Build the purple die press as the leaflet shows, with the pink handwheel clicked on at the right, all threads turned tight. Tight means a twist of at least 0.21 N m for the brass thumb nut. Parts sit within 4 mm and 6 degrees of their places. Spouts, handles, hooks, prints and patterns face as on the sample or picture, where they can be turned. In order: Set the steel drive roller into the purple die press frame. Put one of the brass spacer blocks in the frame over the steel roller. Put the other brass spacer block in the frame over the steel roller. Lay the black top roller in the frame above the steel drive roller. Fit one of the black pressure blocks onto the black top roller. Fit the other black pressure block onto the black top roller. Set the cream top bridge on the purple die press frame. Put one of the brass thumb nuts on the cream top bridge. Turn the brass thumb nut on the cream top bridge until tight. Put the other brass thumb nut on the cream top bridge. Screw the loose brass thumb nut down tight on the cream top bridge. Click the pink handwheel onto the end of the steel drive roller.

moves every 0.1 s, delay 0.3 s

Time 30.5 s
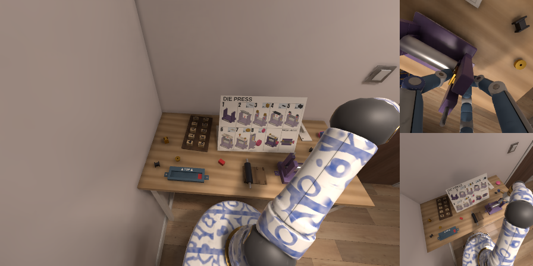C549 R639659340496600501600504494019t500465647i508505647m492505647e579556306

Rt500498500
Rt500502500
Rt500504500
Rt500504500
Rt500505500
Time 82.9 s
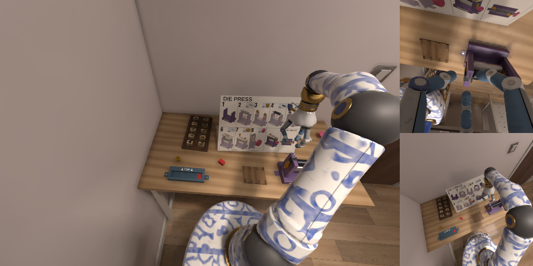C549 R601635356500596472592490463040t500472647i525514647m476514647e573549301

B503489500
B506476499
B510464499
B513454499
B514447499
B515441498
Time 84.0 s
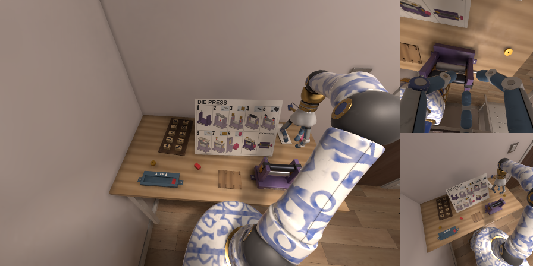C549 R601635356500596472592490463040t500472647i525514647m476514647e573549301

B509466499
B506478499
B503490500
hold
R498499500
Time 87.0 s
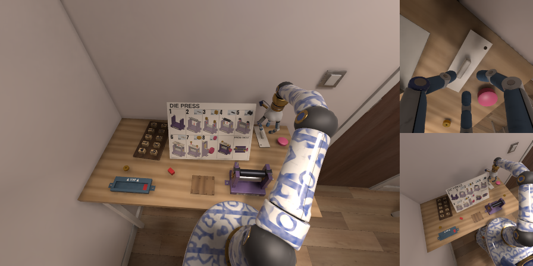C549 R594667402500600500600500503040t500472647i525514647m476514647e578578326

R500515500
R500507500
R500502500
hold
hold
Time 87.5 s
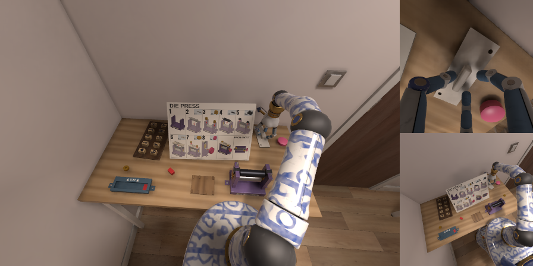C549 R594678402500600500600500502040t500472647i525514647m476514647e578583328

Rt500504500i497499500m503498500
R500500500500500501500t500506500i495498500m505497500
R500501500t500506500i496498500
Rt500506500i496497500m505497500
R500501500t500500499i496497500m505497500
Ri496497500m505497500
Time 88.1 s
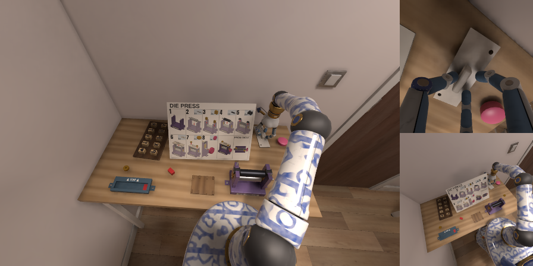C549 R594678402500600500600500502032t500477647i522513647m479512647e578584328

R501501499t500498500i495497500m505497500
R500501499i495498500m505497500
Ri495498500m505497500
Ri495497500m505497500
Ri495497500m501499499
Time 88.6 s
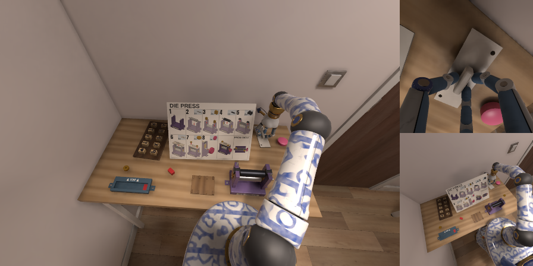C549 R594679402500600500600500502021t500477647i516509647m486508647e578584328

Ri495497500
Ri495497499
Ri494496499
Rt500504499i496497498m503498499
Rt500509497i491494494m510494495
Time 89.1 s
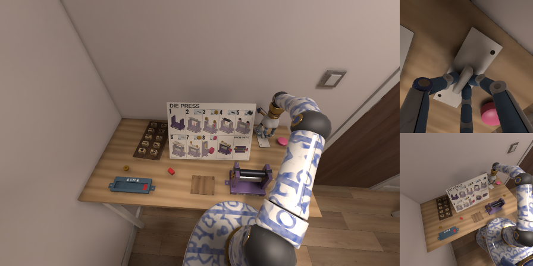C549 R594679402500600500600500502014t500477647i509506647m490506647e578584328

Rt500514494i486491489m515491491
Rt500514494i486490489m514492491
Rt500514494i486490490m514492491
hold
hold
hold
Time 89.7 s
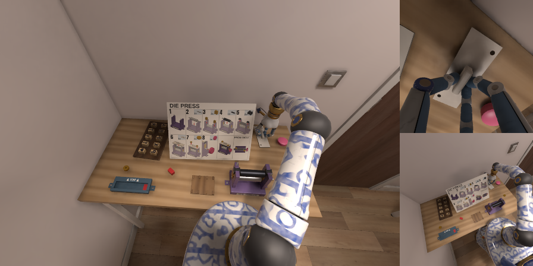C549 R594679402500600500600500502007t500479646i505504646m493504645e578584328

hold
R500490500
R500481498500499500500
R501477489500495500500
R501476478499489500500
R500470464498482500500e508462471
R498464455498477500500e508456461
R496462452498475501500
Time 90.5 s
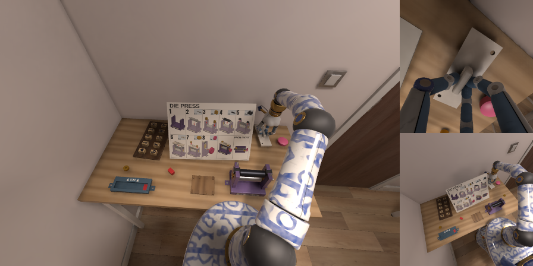C549 R594674401500600500600500504007t500479646i505504646m493504645e578579326

R493464454498476501500
R489467457498476501500
R486469459498476502500
R483471460498476502500
R480472459498475502500
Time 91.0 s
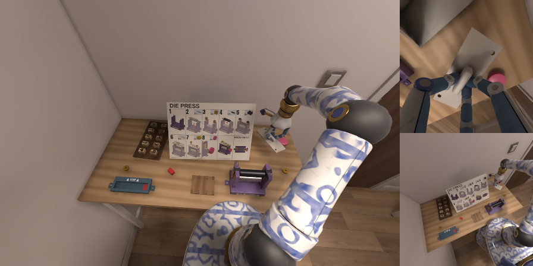C549 R593655378500600498590500543007t500479646i505504646m493504645e580557307

R473473456498472502500
R465474453499469503500e470473458
R458479453500468503500
R455486455500469502500
R457495463500474501500
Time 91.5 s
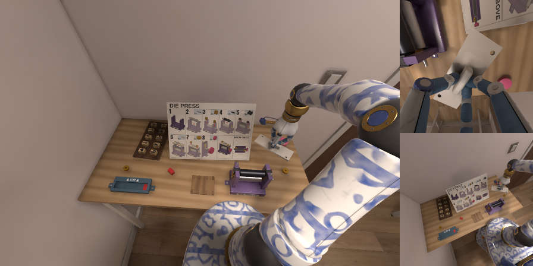C549 R583640356500600497561503579007t500479646i505504646m493504645e571540286

R462501470500479501500
R471504478501484501500
R479504485501489501500
R489502493500494501500
hold
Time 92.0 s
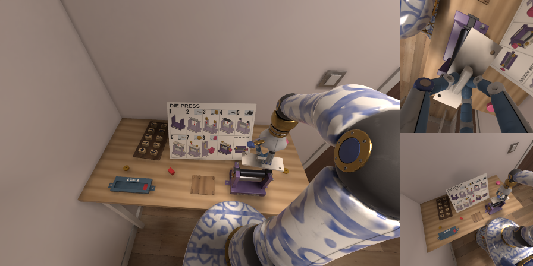C549 R562635335500600498515502599007t500479646i505504646m493504645e543530268

R500499500i487491491
hold
R500500500
R499504500499501500500
R498508501498501501500
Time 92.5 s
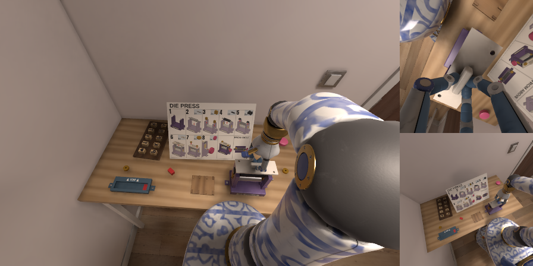C549 R556636330499600499504501600007t500479646i505504646m493504645e534530265

R499511501
R500511500
R500510500
R499507500
R500504500
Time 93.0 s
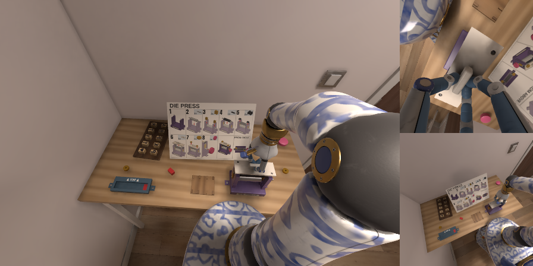C549 R555640331498600497505503600007t500479646i505504646m494504645e540530267

hold
R500499500
hold
R500500500t500511496i490493494m510494494
Rt500504499i497498498m504498498
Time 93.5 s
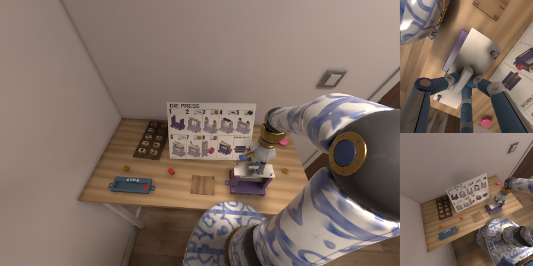C549 R555643331498600497505503600007t500479646i505504646m494504645e544531269

Rt500499500i501500500m499500500
Rt500499500i501500500m499500500
Rt500498500i501500500m498501500
Rt500498499i502501499
Rt500495499i507503499m494503500
Rt500490500i519510500m486507501
Rt500493500i517508501m486507501
Rt500498500i511505501
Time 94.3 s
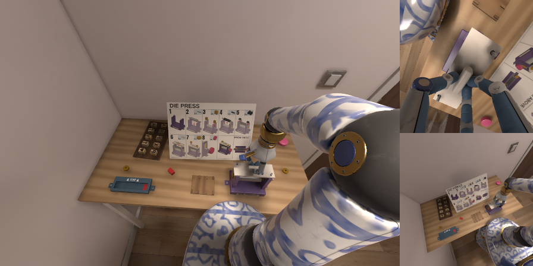C549 R555643331498600497505503600013t500476647i507506646m491506645e545531269

Rt500502500
Rt500504500
hold
hold
hold
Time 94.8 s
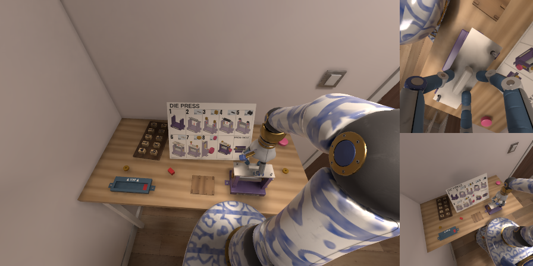C549 R555643331498600497505503600041t500469646i524514647m477513646e545531269

R500489500t500499500m499501500
R503479501
R513478504500497500500
R528485508500493500500
R544500513500486500500
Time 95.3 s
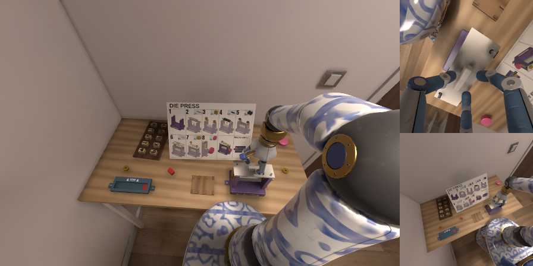C549 R555640331498600497505503600040t500472646i524514647m476514646e542530268

R554514516501478500500e566509514
R558524518501474500500
R557529518502473500500
R554533518502473499500
R552536516502473498500
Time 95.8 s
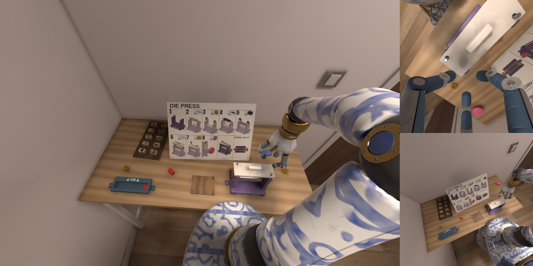C549 R576639337498600497480502598041t500471646i524514647m475514646e555532271

R546540514502474498500
R538542512502476499500
R524536508502483499500
R511526504501491499500
R503514502501496498500
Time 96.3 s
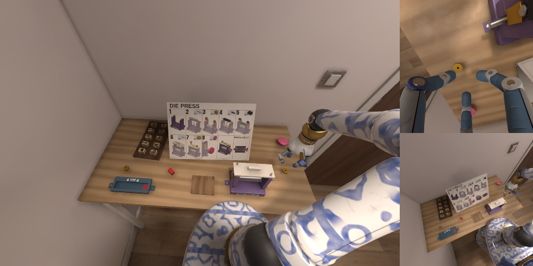C549 R603658345499600499437500578041t500471646i524514647m475514646e587547280

hold
hold
R499499500500500500500
hold
R500501500
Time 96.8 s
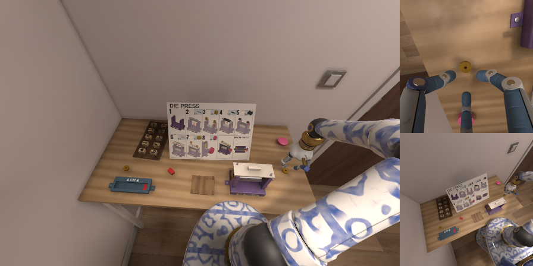C549 R608668347500600500428500569041t500471646i524514647m475514646e595555284

R500508497e505505499
R500516495
R501524495
R500527497
R500523499
R500515499
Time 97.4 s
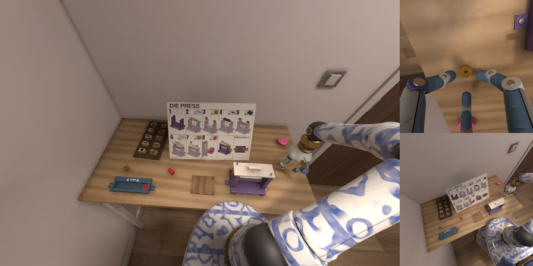C549 R608672345500600500428500569041t500471646i524514647m475514646e597556284

R500507500
hold
R500500500
hold
Rt500502500i498499500m502499500
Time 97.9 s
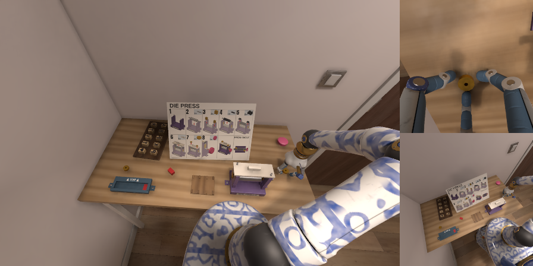C549 R608681345500600500428500569041t500471646i524514647m475514646e599561288

Rt500505500i496498500m504498500
Ri496498500m504498500
Rt500505500i496498500m504497500
Rt500505500i496498500m504497500
Rt500505500i496497500m504497500
Rt500505500i496497500m504498500
Rt500499500i498499500m501500500
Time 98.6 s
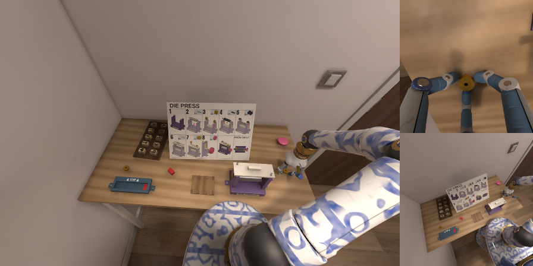C549 R608681345500600500428500569030t500477646i520511647m480512647e599561288

Rt500504498i495497497m505497497
Rt500508496i490494494m510494494
Rt500512495i486493493m514492493
hold
hold
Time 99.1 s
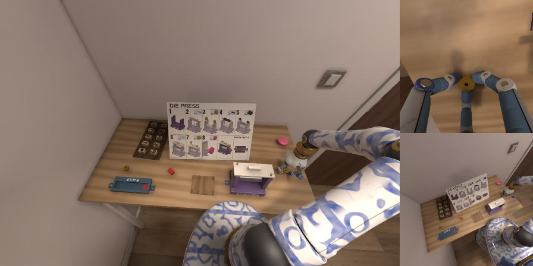C549 R608681345500600500428500569024t500480646i517509646m482510646e599561288

Re497497503
Rt500509496e487492511
R499500500500500501500e480489517
Re477489518
Re478490518
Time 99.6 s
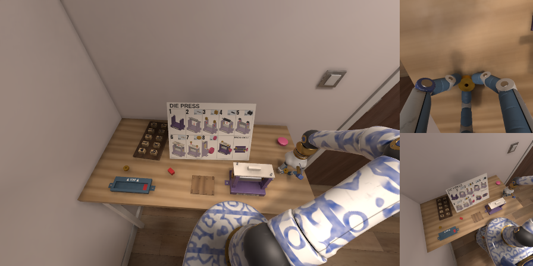C549 R608682345500600500428500569022t500482646i516509646m483510646e599561288

Re479492517
Re484495513
hold
hold
hold
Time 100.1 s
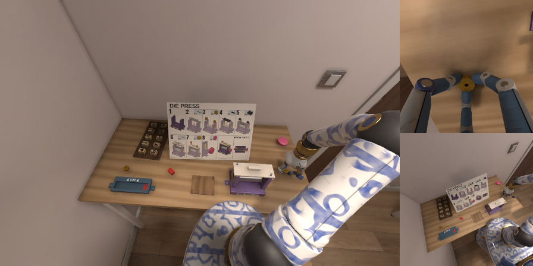C549 R608682345499600500428499569022t500482646i516509646m483510646e588556297

hold
R500489500
R499476499500497500500
R492463495500487500500
R485454491500476500500
R478452486500466500500i487494494m513491493
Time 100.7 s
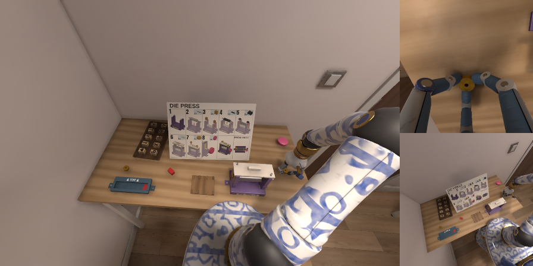C549 R607680345499600500428500569022t500482646i516509646m483510646e585554298

R473455483500459500500
R468458481500456500500
R465461479499456500500
R463464477499456500500
R461468477499456501500
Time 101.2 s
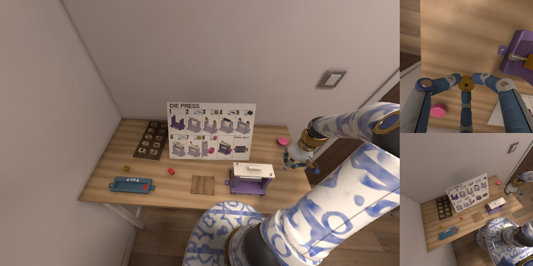C549 R599657339500600501404500528022t500481646i516510646m482510646e574541283

R461474477499459501500
R464482479499464501500
R474495484499475501500
R484506490499486501500
R493507496500494501500
